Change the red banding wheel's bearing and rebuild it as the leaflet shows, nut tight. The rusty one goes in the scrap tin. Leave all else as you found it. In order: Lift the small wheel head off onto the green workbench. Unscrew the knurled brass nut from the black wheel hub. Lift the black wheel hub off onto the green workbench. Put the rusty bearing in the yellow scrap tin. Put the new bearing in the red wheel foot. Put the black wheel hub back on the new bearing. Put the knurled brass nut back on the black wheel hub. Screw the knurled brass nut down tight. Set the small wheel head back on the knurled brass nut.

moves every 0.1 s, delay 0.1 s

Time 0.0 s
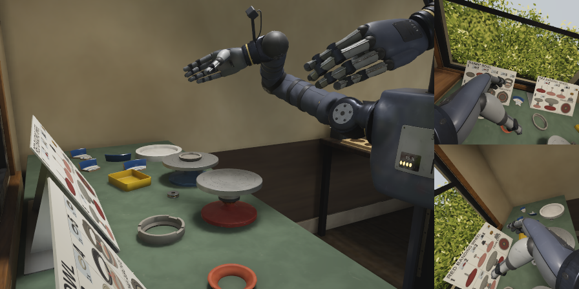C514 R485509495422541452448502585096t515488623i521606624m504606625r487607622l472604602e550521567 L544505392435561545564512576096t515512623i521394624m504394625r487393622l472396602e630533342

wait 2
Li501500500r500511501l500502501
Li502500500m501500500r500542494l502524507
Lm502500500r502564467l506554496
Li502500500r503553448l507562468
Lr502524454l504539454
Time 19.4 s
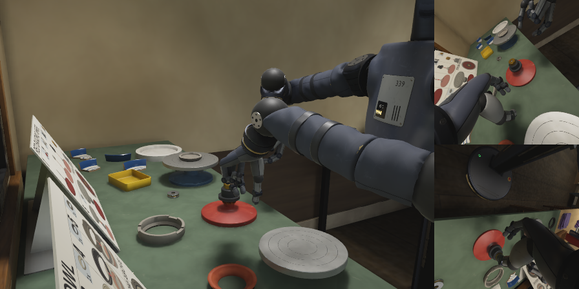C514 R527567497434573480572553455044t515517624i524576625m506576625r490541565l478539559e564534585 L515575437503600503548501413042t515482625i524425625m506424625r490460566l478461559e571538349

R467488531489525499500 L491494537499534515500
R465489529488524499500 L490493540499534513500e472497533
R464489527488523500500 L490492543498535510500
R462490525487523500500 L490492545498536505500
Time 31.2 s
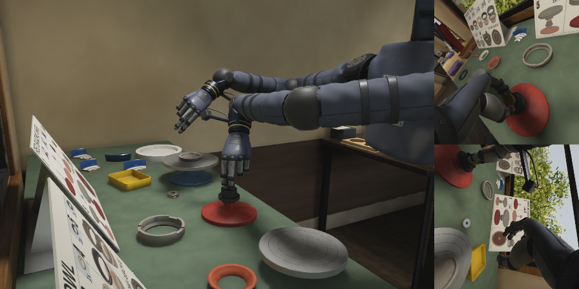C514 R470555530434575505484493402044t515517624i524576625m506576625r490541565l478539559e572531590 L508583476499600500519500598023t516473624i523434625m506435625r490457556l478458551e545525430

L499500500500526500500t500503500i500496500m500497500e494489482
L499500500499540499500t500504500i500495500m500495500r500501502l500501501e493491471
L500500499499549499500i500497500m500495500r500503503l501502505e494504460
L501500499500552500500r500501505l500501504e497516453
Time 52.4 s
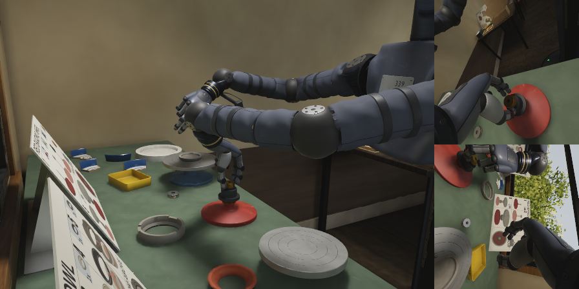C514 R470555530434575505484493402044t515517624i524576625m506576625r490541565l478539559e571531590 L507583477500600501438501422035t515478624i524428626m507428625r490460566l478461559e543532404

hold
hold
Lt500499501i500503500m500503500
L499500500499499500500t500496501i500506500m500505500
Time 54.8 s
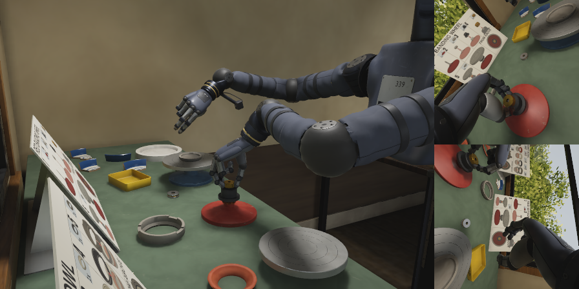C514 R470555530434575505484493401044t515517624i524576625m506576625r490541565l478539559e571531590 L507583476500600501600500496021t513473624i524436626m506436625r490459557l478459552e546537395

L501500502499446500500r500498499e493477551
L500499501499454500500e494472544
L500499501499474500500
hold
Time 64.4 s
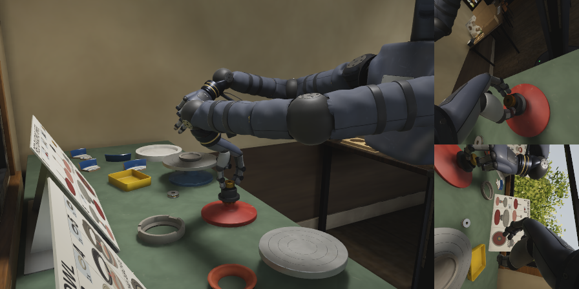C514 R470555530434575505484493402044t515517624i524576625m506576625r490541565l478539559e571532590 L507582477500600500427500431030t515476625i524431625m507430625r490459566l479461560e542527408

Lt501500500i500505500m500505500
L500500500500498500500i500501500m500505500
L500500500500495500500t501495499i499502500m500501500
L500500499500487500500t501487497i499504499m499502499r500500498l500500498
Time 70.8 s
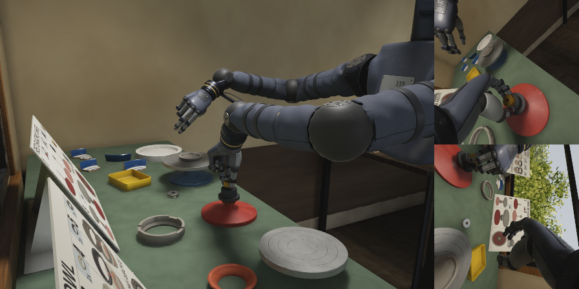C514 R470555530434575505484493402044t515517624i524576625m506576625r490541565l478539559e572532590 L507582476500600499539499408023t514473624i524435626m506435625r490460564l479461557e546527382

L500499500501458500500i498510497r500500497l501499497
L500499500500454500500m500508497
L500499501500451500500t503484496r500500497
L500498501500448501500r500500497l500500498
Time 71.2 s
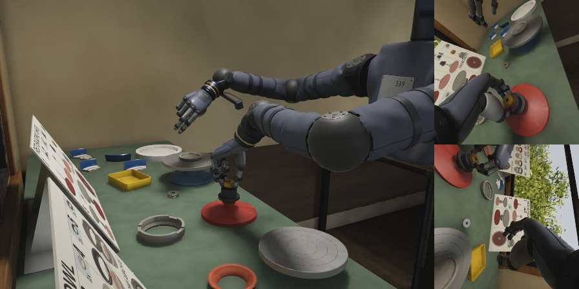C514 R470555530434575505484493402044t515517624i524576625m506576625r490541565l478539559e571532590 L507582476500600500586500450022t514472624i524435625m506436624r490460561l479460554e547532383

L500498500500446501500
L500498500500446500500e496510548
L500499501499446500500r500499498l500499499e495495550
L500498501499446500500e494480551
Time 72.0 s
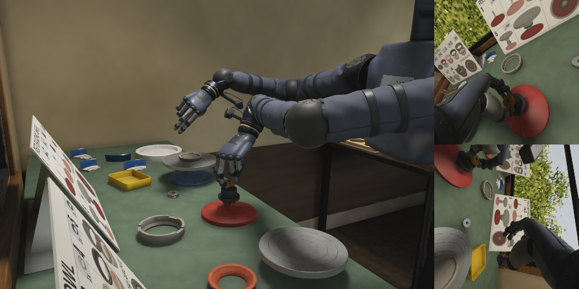C514 R470555530434575505484493402044t515517624i524576625m506576625r490541565l478539559e571532590 L507582476499600500571501571022t514473624i524436625m506436625r490459557l479459552e543531416

hold
Rt500494500i499506500m500506500 L500498501m500507498r500498499
L500496501
Rt500495500 L500492500e498491500
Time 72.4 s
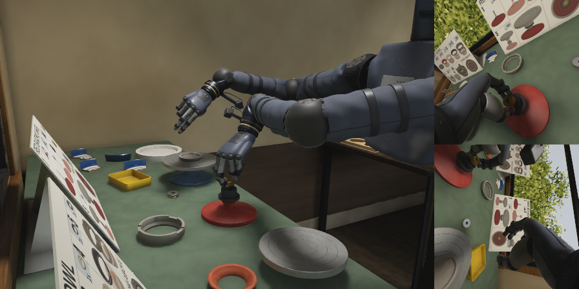C514 R470555530434575505484493402049t515515624i524579625m506579625r490541565l478539559e571532590 L507581476500600499571501571022t515473624i524436625m506436625r490458556l478458551e543530416

R502500498499500500500 L500488500e497484500
R508503490497501501500 L498481498500502500500e496478496
R516506479495502502500e509498505 L494476494501506501500e496479487
R524510468493504501500 L484474484504515502500e496480468
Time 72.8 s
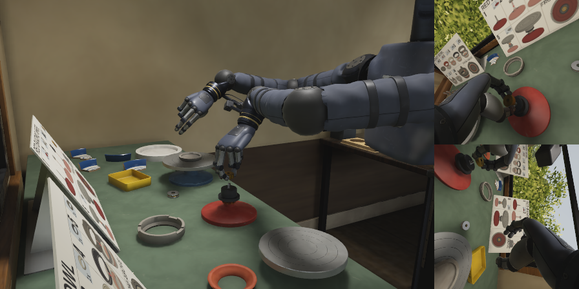C514 R472556527433574504483490402055t515512624i523582625m506582625r490541565l478539559e572532590 L506575476499600500572501569022t516473624i524436625m506436625r490457556l478458551e542524416

R529511460491506498500 L475475475506523504500
R530513455491508492500 L469479469505528506500
R529512455492510487500 L467482467504529509500
R527512458493511483500 L467487466502529511500e513502441
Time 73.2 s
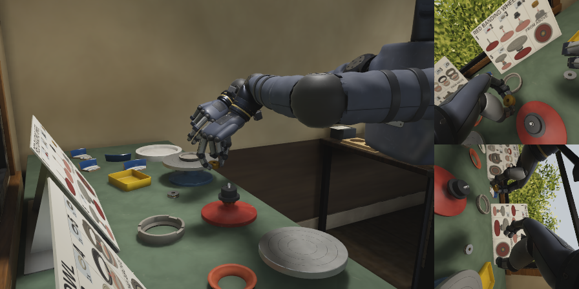C514 R485561510439579501472480406055t515512624i523582625m506582625r490541565l478539559e574534591 L495565466493600507591503540022t516473624i524436625m506436625r490457556l478458551e542517397

R525511460494511480500 L467490465501528514500e517505444
R523510461495511479500 L467494464499527516500e520505448
R521511463496511479500 L468497463497526518500t501483495i498510497m500506498e522506453
R520512464496510479500 L468502463495524521500e522509460
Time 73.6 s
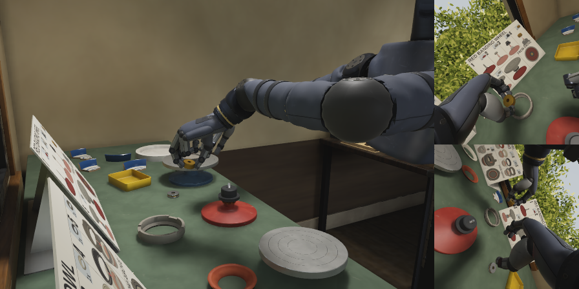C514 R496567493464593502452483414055t515512624i523582625m506582625r490541565l478539559e565542582 L480561451477596513597523501022t516473624i524436625m506436625r490457556l478458551e549518373

R519514467497510479500 L469506464493522523500e521512467
R517519471497509481500 L472512466492517524500e520522474
R514524476498507484500 L476517469492512525500e518534483
R509528484499504490500 L483520477494504522500e515540492
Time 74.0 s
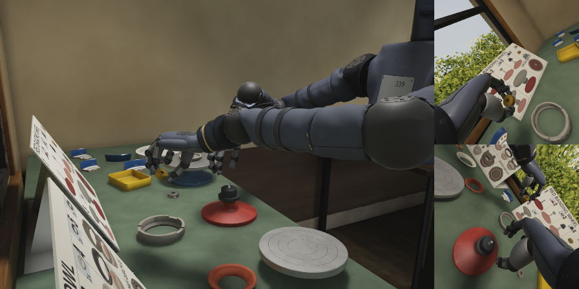C514 R505575479493600501437496422055t515512624i523582625m506582625r490541565l478539559e555549570 L466564436450586513580552470022t515473624i524436625m506436625r490457556l478458551e557523359

R504529493499502495500 L489517486497498516500e512541500
R502527499 L495511495500497509500e507528503
R501522501
R500512500 L500499500500499501500
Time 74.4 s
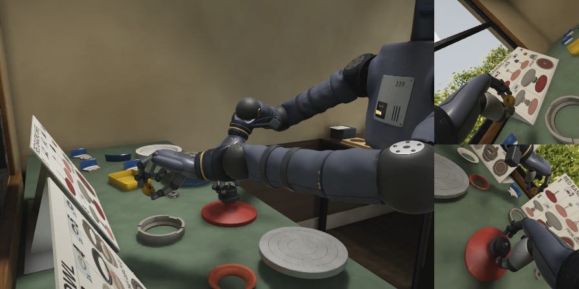C514 R507586476500600500435500424055t515512624i523582625m506582625r490541565l478539559e556554566 L462569430434574509569565468022t515473624i524436625m506436625r490457556l478458551e563537357

Lt500483495
hold
L500500500
hold
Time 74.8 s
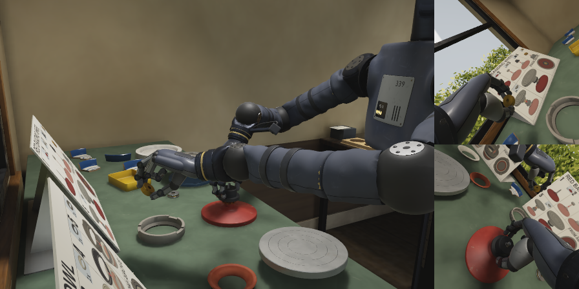C514 R507588476500600500435500424055t515512624i523582625m506582625r490541565l478539559e557555566 L462569430434574509569565468022t514473624i524436625m506436625r490457556l478458551e563537357

hold
Rt500506500i500495500m500495500
hold
Rt500506500i500495500m500495500
Rt500504500i500496500m500495500
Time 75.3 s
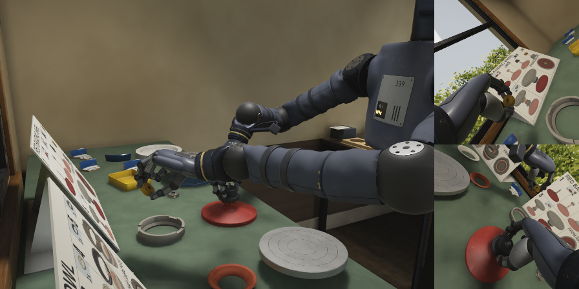C514 R507588476500600500435500424046t515516624i523578625m506578625r490541565l478539559e557555566 L462569430434574509569565468022t514473624i524436625m506436625r490457556l478458551e563538357

Rt500504500i500496500m500495500
Ri500496500m500495500
Rt500499500i500496500m500498500
Rt501504499i500499500m500497499
Rt501513498i500496500m500494498r500500498l501500498
Rt502521496i499492499m500491497r500500497
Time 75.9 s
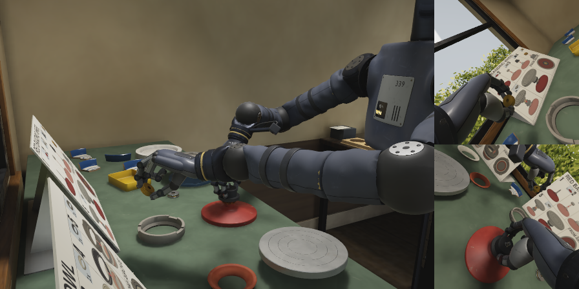C514 R507588476500600500435500424040t515519624i523574625m506573625r490541565l478539559e557555566 L462569430434574509569565468022t514473624i524436625m506436625r490457556l478458551e563538357

R501494500t502521495i499491498m500490497l501500497
R501483500t502522495i499489498m499488497r500500497
R500471499r500500497l501500498
R500463499t501521495l501500498
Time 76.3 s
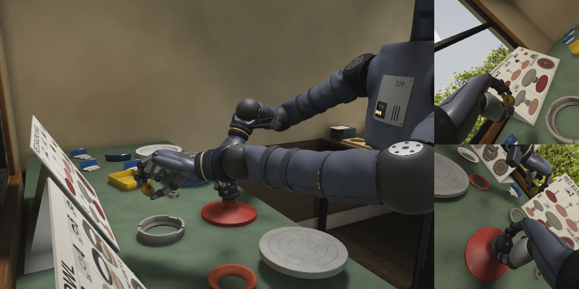C514 R507584476500600500435500424037t515521624i524573625m506573626r490541562l479539556e556554566 L461569430434574509569565468022t514473624i524436625m506436625r490457556l478458551e563538357

R498461504499502501500m500488496r500500497l500500498
R494460513499505503500
R489467524498509504500r500501497l500500498
R483479535498511505500
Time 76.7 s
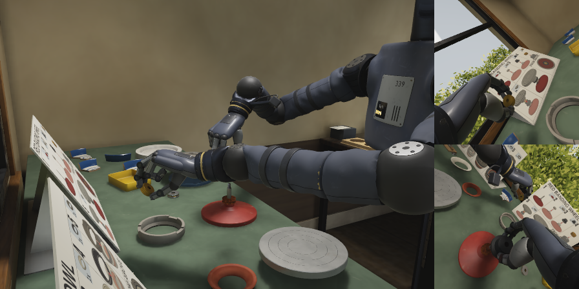C514 R505568480497600499431497428036t515521624i524573625m506572626r490540559l479539554e553548567 L461569430434574509569565468022t514473624i524436625m506436625r490457556l478458551e563538357

R481498539499511504500
R483518538501510501500r500501498l500501499
R485532535502509498500
R487537533502509496500
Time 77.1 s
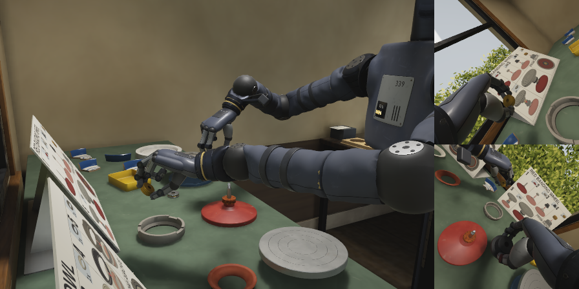C514 R497571496494600499421494439036t515521624i524573625m506572626r490542557l479540552e560546576 L462569430434574509569565468022t514473624i524436625m506436625r490457556l478458551e563538357

R490540531501508496500r499501499l500501499
R492542527500508497500 Lt502483496i499511497m500506498
R495542519499507498500
R498538509
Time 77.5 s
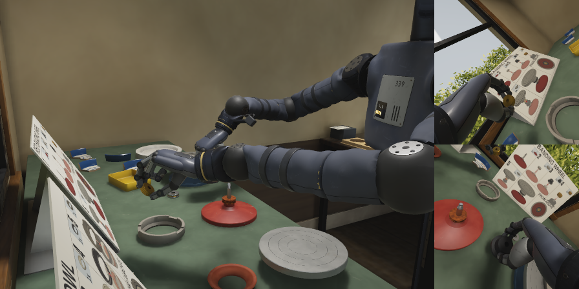C514 R493589509499600500414500450036t515521624i524573625m506572626r490542556l478541551e567548580 L462569430434574509569565468022t514473624i524436625m506436625r490457556l478458551e563538357

R500530502
R501520500501500500500
R501510500
R501503500
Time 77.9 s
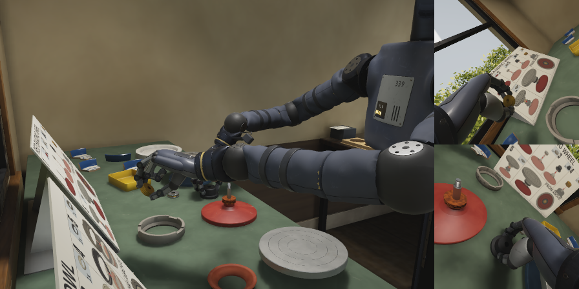C514 R493601510500600500413500451036t515521624i524573625m506572626r490543556l478541551e570552580 L461569430434574509569565468022t514473625i525436625m506436625r490457556l478458551e563538357

hold
hold
R500501499t500516496i499492498m500491497 Lt503483495i497511496
R500500500t500506499i500497499m500497499
R501498500t500499500i500501500m500501500
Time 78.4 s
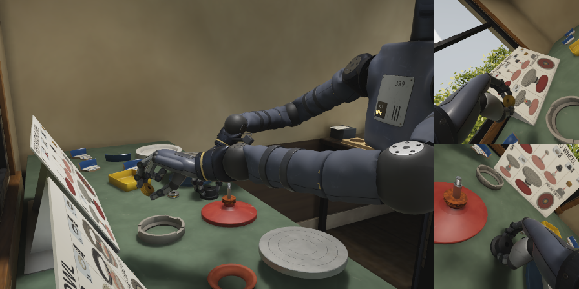C514 R493601510500600500413500451037t515520624i524572625m506572625r490543556l478541551e570553579 L462569430434574509569565468022t514473625i524436625m506436625r490457556l478458551e563538357

R501494500t500498500i500503500m500502500
R500484500t500497500i500503500m500503500e497491504
R500473499t500496500i500504500m500504500
R502464492500498501500t500495500i500504500m500505500r500500503l500499501
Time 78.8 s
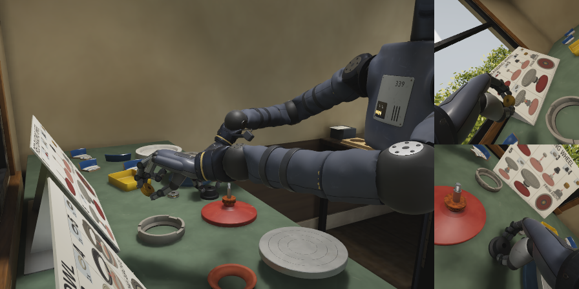C514 R493596510500600500413500451043t515518624i524575625m506575626r490543556l478541551e569551580 L462569430434574509569565468022t515473625i523436625m506436625r490457556l478458551e563538357

R506459482500496502500t500497500r500499503l501498505
R509461472499493503500r500498507l500499504
R512467463498491504500r500499504l501499503
R515471459498489504500l500500502
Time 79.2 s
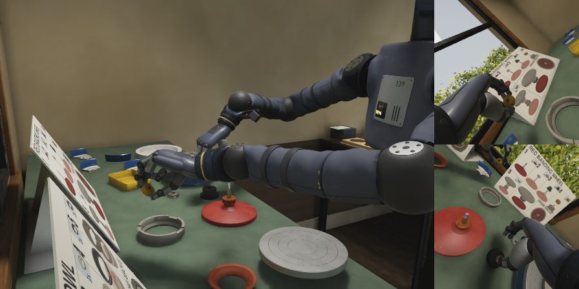C514 R496580501496600499417496445050t515514624i524579625m506579626r490541561l478540555e565548579 L462569430434574509569565468022t515473625i523436625m506436625r490457556l478458551e563538357

R517475458499488502500r500500502
R520486458501487498500l500500502
R521500460502486495500r500500502
R516517471502489495500r500500502l501500502
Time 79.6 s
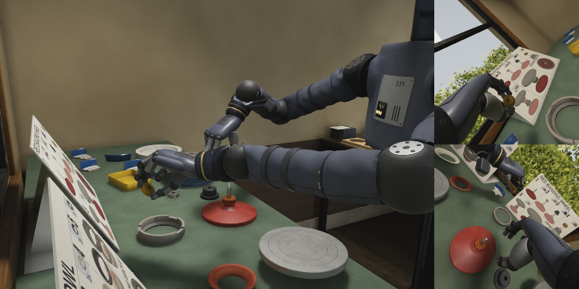C514 R503572483496600498428496430050t515514624i524579625m506579626r490541563l478539557e557549571 L462569430434574509569565468022t515473625i523436625m506436625r490457556l478458551e563538357

R509531484502494497500r500500502
R505539494501497498500
R502538498l500500501
R500531500
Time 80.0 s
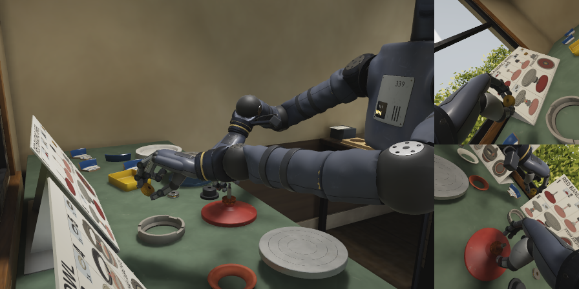C514 R507586476501600501435501424050t515514624i524579625m506579626r490541565l479539559e555554565 L462569430434574509569565468022t515473625i523436625m506436625r490457556l478458551e563538357

R500523500r500499501
R500512500
hold
R500500501
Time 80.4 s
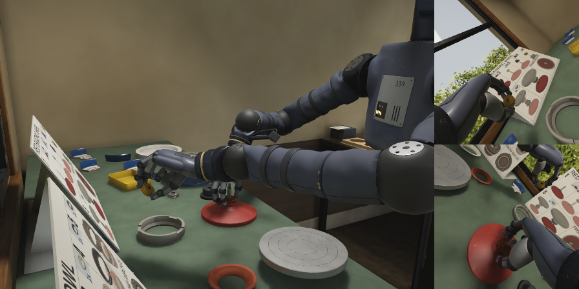C514 R507594476500600500435500424050t515514624i524579625m506579626r490540566l478539559e558558565 L462569430434574509569565468022t515473625i523436625m506436625r490457556l478458551e563538357

hold
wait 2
Rt500505500i500495500m500495500
Lt501483495m500505499
Rt500505500i500495500m500495500
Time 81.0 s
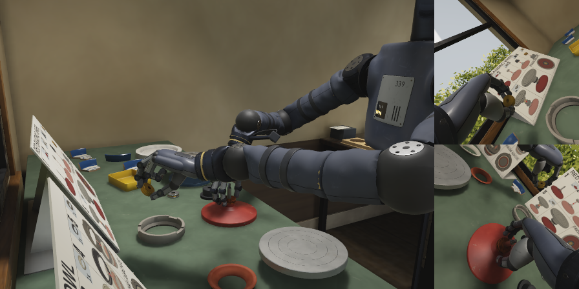C514 R507594476500600500435500424049t515515624i524578625m506579626r490540566l478539559e558558565 L462569430434574509569565468022t515473625i523436625m506436625r490457556l478458551e563538357

Rt500504500i500495500m500494500
Rt500504500i500495500m500494500
Rt500504500i500495500m500494500
Rt500504500i500495500m500494500
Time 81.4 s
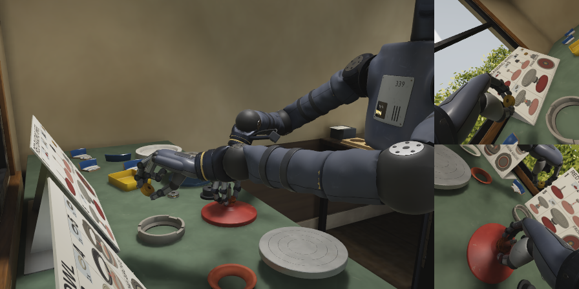C514 R507594476500600500435500424036t515520624i524571625m506571626r490540566l478539559e558558566 L462569430434574509569565468022t514473624i523436625m506436626r490457556l478458551e563538357

Rt500501500i499499500m500498499
Rt500507498i499497499m500496498r500500499l501500499
R501500500t501514497i499494498m500494497r500500497l501500497
Rt501518496i499492498m500492497
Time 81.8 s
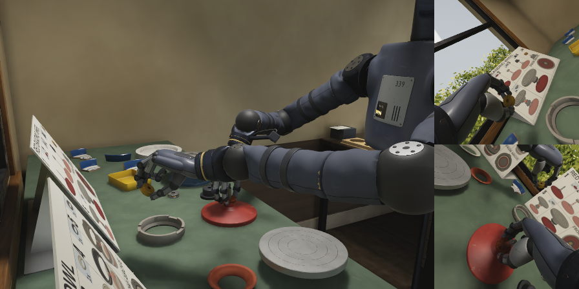C514 R507594476500600500435500424033t515521625i524570625m506569626r490540566l478539559e558558565 L462569430434574509569565468022t514473624i523436625m506436626r490457556l478458551e563538357

Rt501516496m500492497r500500497
R501493500t501517496i499491498m500491497r500500497l501500498
R500481500l501501498
R500470500r500500497l501501498
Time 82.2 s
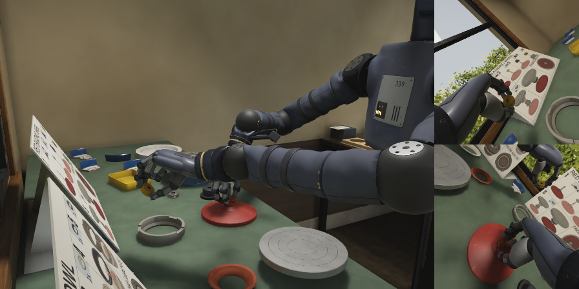C514 R507593476500600500435500424031t515523624i524569625m506569625r490540563l479539556e558558566 L461569430434574509569565468022t514473624i523436625m506436626r490457556l478458551e563538357

R501465499r500500497l500500498e489485501
R496466503499501502500
R487468510499504505500r500501497l500500498
R477475519498508508500
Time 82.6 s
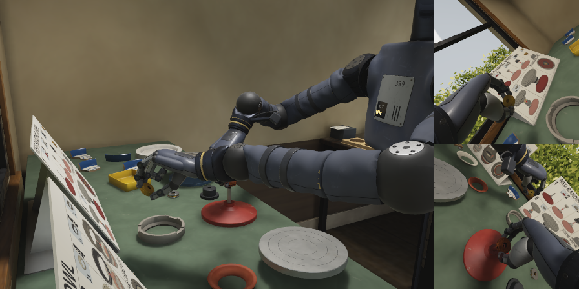C514 R507579477499600500434499425031t515523624i524569625m506569625r490540559l479540554e555552566 L462569430434574509569565468022t514473624i523436625m506436626r490457556l478458551e563537357

R468484526497511512500
R462491531497512514500r500501499l500501499
R460494532496513515500
R459496532495514515500
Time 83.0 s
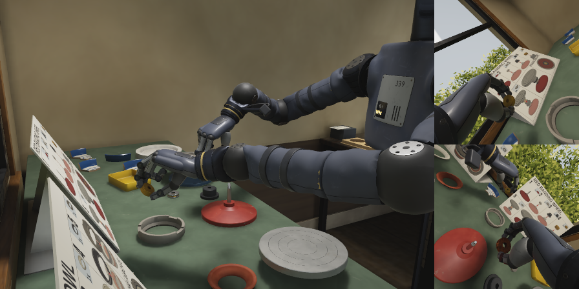C514 R493571487483598497425485435031t515523624i524569625m506569625r490541557l479540552e557549571 L462569430434574509569565468022t514473624i523436625m506436626r490457556l478458551e563538357

R459496532495514515500r500501499l500501499
R459497532495514515500
R459499532494514514500
R458501532494515514500r499502499
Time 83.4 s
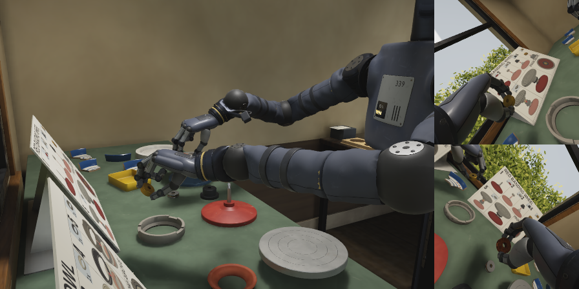C514 R474569501461592496419464453031t515523624i524569625m506569625r490542556l478542551e563551575 L462569430434574509569565468022t514473624i523436625m506436626r490457556l478458551e563538357

R458502532493516513500
R459505530493516512500
R461508529492517509500
R465511526493517505500
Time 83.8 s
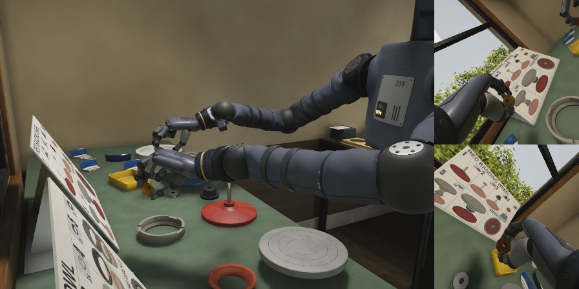C514 R455570514444583498420445476031t515523624i524569625m506569625r490543556l478542551e564559571 L462569430434574509569565468022t514473624i523436625m506436626r490457556l478458551e563537357

R470512522493517500500e488512475
R473512519494518496500e483506474
R475511517495518493500e478500472
R474510517496518490500e474494470
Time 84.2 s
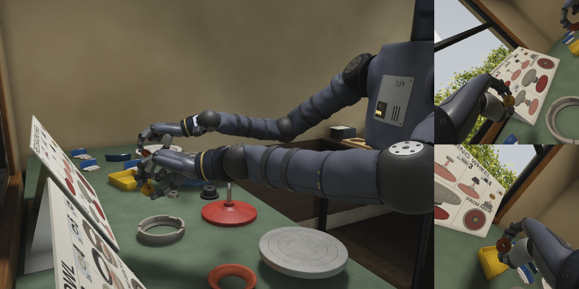C514 R442575525444583504417444503031t515523624i524569625m506569625r490543556l478542551e559564560 L462569430434574509569565468022t514473624i523436625m506436626r490457556l478458551e563538357

R472508518496519489500e469486468 Lm500506497
R470509519496518489500
R469511519496517489500
R475515515497514491500
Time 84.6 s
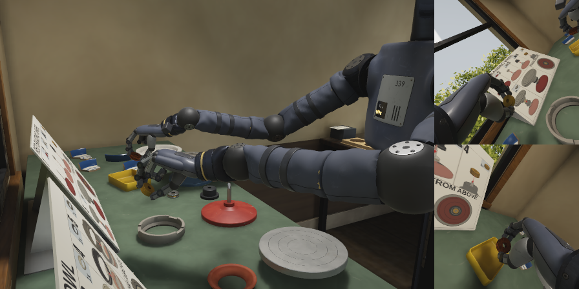C514 R430580534459591511414458529031t515523624i524569625m506569625r490543556l478542551e547558547 L462569430434574509569565468022t514473624i523436625m506436625r490457556l478458551e563537357

R487517507
R497515502500503499500
R500508500
hold
